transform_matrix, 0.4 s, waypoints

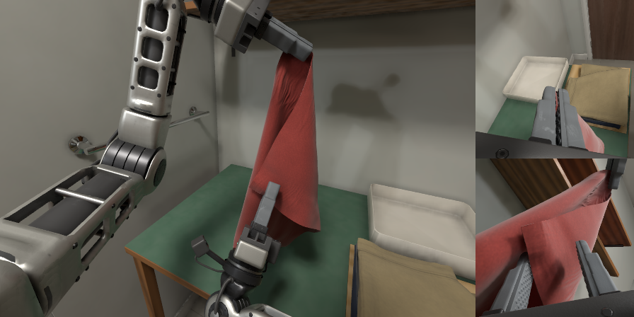R 443 149 1046, 68 -5 73, -70 -33 63, 45. L 481 130 1282, 41 -78 -47, -87 -19 -45, 2. Base. Head 29 24. Camera 121 44 1262, 80 44 -41, 48 -88 0
right matrix: -0.206 -0.703 0.680 0.443 0.944 -0.326 -0.052 0.149 0.259 0.631 0.731 1.046; gripper: 0.045
left matrix: -0.260 -0.874 0.411 0.481 -0.592 -0.192 -0.783 0.130 0.763 -0.447 -0.467 1.282; gripper: 0.002
base: 0.000 0.000 0.000
head: 0.497 0.420

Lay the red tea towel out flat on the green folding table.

right matrix: -0.206 -0.703 0.680 0.444 0.944 -0.326 -0.052 0.155 0.259 0.631 0.731 1.049; gripper: 0.040
left matrix: -0.262 -0.872 0.414 0.481 -0.596 -0.191 -0.780 0.130 0.759 -0.451 -0.470 1.281; gripper: 0.003
